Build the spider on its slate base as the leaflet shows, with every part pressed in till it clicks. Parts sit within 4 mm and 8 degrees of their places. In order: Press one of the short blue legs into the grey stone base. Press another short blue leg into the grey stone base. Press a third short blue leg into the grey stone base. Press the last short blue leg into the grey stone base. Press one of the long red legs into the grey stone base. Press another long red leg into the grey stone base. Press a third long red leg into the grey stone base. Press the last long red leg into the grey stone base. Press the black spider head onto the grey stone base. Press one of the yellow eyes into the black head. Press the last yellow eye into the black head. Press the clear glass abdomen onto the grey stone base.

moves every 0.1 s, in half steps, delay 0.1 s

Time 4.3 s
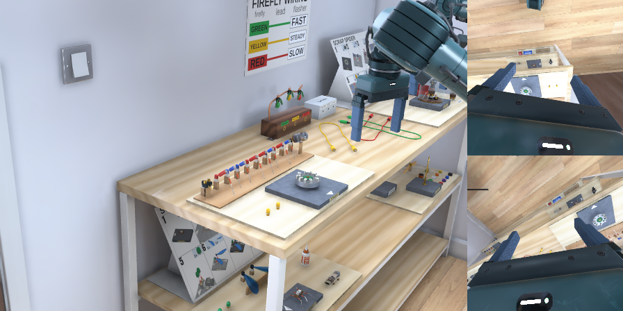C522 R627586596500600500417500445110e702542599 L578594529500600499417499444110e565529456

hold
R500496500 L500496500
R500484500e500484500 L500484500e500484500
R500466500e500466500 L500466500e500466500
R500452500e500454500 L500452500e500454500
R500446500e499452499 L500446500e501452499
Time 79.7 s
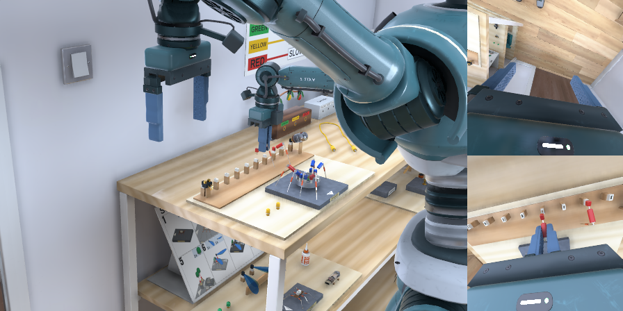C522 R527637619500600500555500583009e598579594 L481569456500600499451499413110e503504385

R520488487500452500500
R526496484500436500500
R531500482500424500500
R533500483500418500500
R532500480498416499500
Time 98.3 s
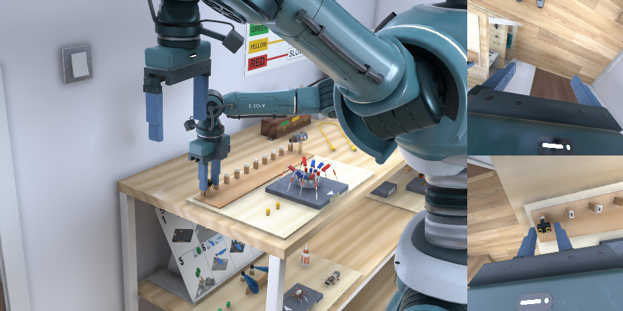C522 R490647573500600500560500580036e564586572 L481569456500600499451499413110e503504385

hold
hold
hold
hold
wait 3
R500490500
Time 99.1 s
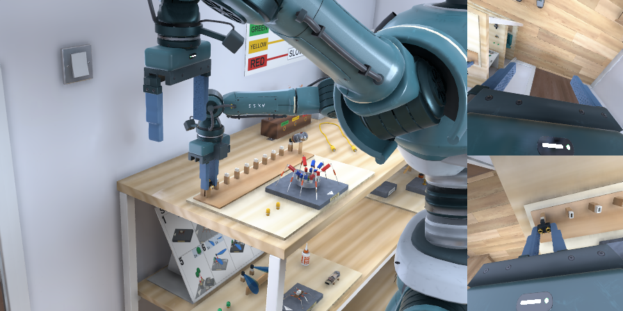C522 R490647574500600500560500580023e564586572 L481569456500600499451499413110e503504385

R500476500
R502458501
R506446501
R525444503e524498525
R549448508
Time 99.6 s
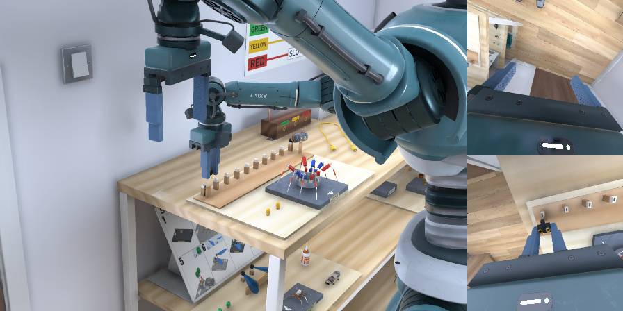C522 R491636574500600500560500580023e567584576 L480569456500600499451499413110e503504385

R586462515
R613476519
R630492521
R636498521499502497500
R636502521
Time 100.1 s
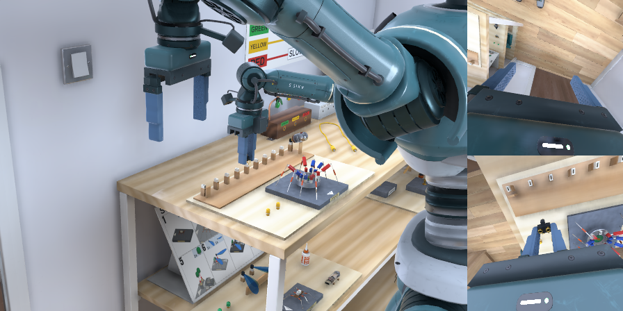C522 R520631578499600500560500580023e594586589 L481569457500600499451499413110e503504385

R637502520
R637502520
R634504521
R622514519
R603526517
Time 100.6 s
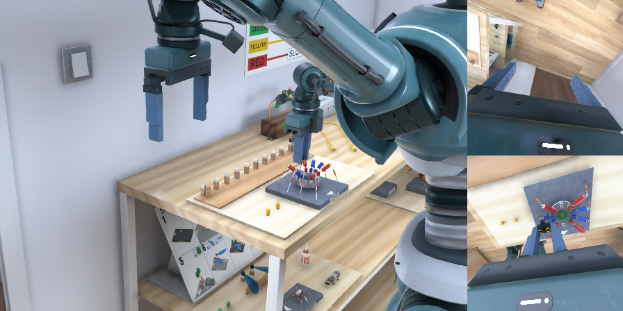C522 R554632583500600500560500580023e628574596 L481569456500600499451499413110e503504385

R568536511
R537538507
R514534502
R504526500
R501514498
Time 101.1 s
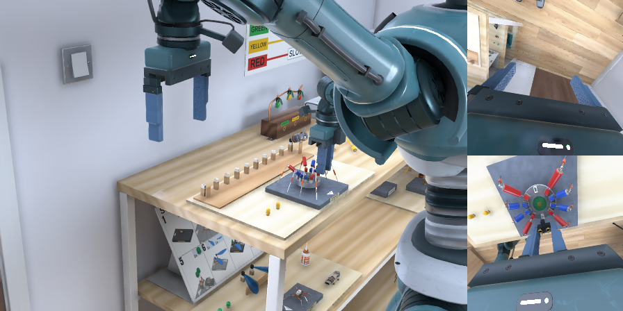C522 R564640584500600500560500580023e636569595 L481569456500600499452499413110e503504385

hold
hold
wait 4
R499504502
R497508501
R498508499
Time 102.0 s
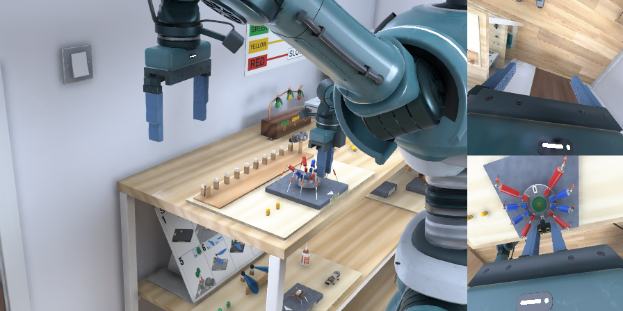C522 R564642584500600500560500580023e636569595 L481569456500600499451499413110e503504385

R498508499
R500510500
R500512500
R500508500
R502506501501500498500
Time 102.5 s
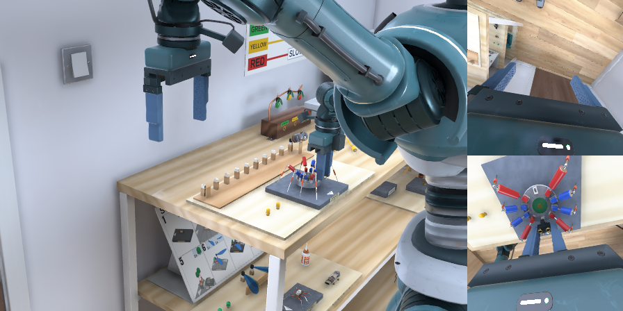C522 R563643584500600500560500580023e636570595 L481569456500600499451499413110e503504385

hold
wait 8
R502512501
R502516501
R502518501
R502522501
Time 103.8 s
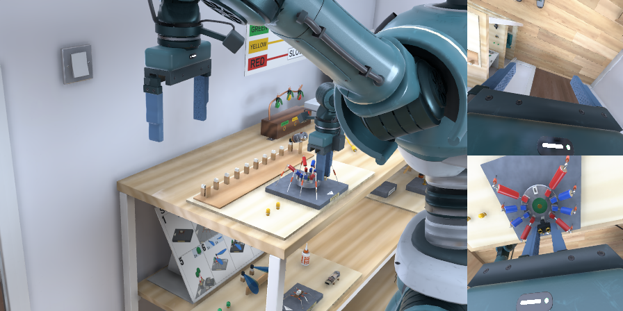C522 R563643584500600501560499580023e635571595 L481569456500600499451499413110e503504385

R502524501
R502526501
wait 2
R502522501
R502518501
hold
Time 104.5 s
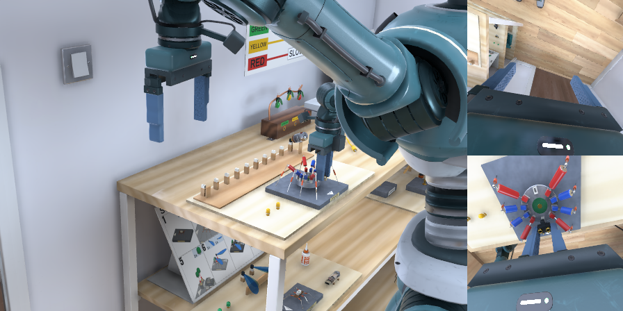C522 R564643584500600501560499580023e635571595 L481569456500600499451499413110e503504385

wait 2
R500516500
R502514501
R504512500
R504510500
R504508500
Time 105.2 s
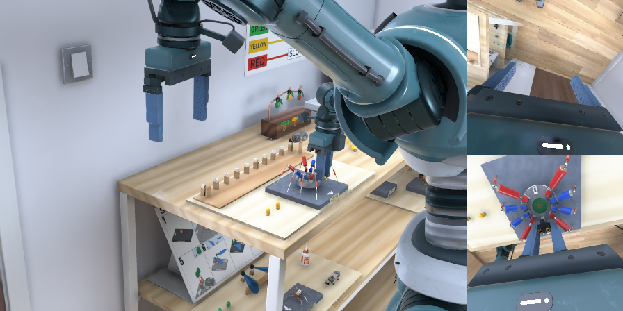C522 R564643584500600500560500580023e636570595 L481569456500600499452499413110e503504385

hold
R502506501
hold
hold
R503508504
hold
hold
R502508501
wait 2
R504508502
hold
R503506499
R501506498
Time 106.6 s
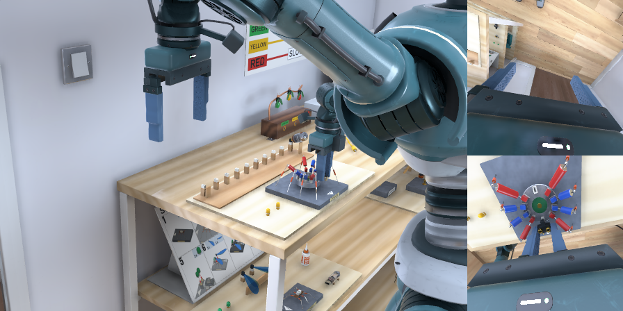C522 R564644584500600500560500580023e636570595 L481569456500600499451499413110e503504385

R498508499
hold
R497508501
R497506501
R496506503
R496506505
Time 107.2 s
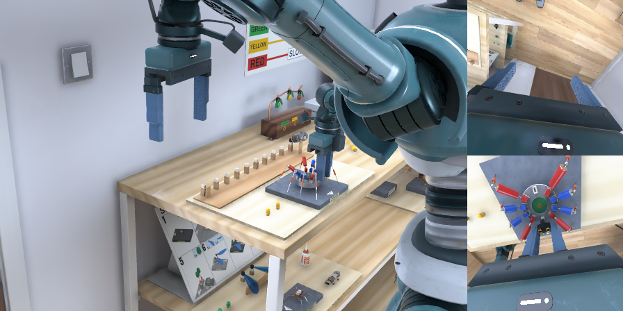C522 R564644584501600500560499580023e635571595 L481569456500600499451499413110e503504385

hold
R497506507
hold
R498506508
hold
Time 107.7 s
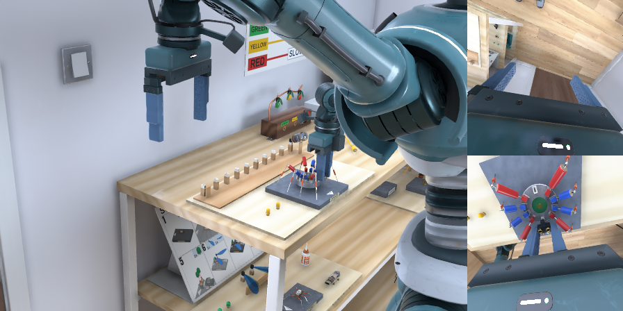C522 R564643584501600499560500580023e635571595 L481569456500600499451499413110e503504385

R501506507
hold
hold
R502506505
R503506504
R501506503
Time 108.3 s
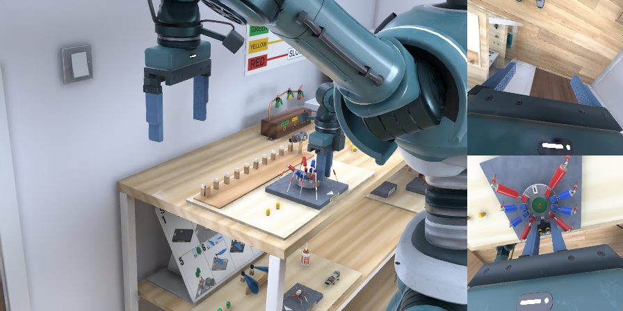C522 R564644584501600499560500580023e636571595 L481569456500600499452499413110e503504385

R502506501
R500506500
R498506499
hold
R496508498
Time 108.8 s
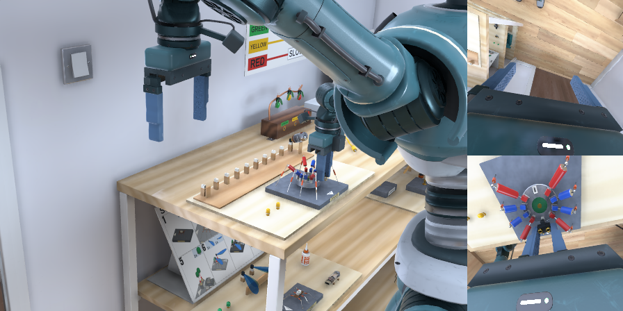C522 R564644584501600500561499580023e635571595 L481569456500600499451499413110e503504386

hold
R494506499
R493506501
hold
R490506502
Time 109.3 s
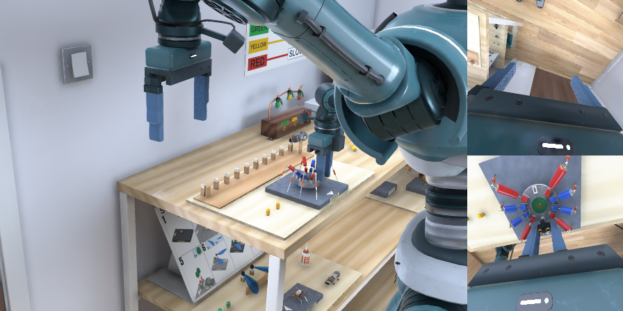C522 R564644584502600500561499580023e635572595 L481569456500600499451499413110e503504386

R491506505
hold
R492506507
R494506508
R497506507
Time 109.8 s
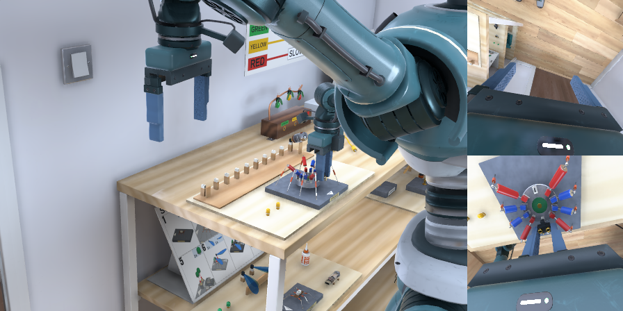C522 R563643584502600500560499580023e635571595 L481569456500600499451499413110e503504385

R500506504
R503504504
R504504502
R504506500
R505506498
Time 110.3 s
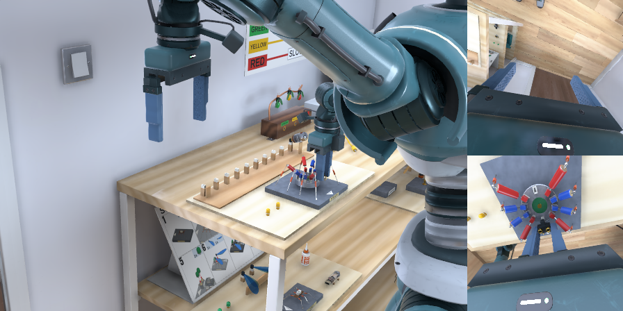C522 R563643584500600500560500580023e635571595 L480569456500600499452499413110e503504385

hold
R504506502
hold
R503508504
hold
R502510501
hold
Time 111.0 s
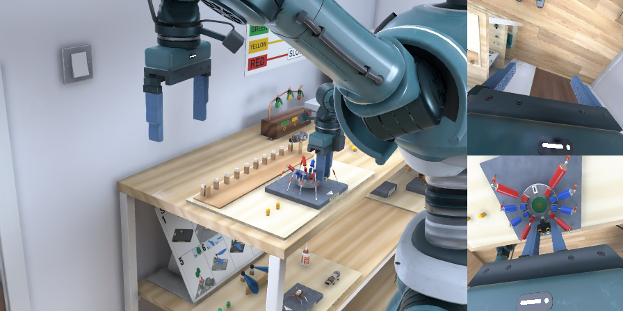C522 R563644584500600500560500580023e635571595 L481569456500600499451499413110e503504385

R502508501498498499500
R502508501
R502510501
R503512499499500497500
hold
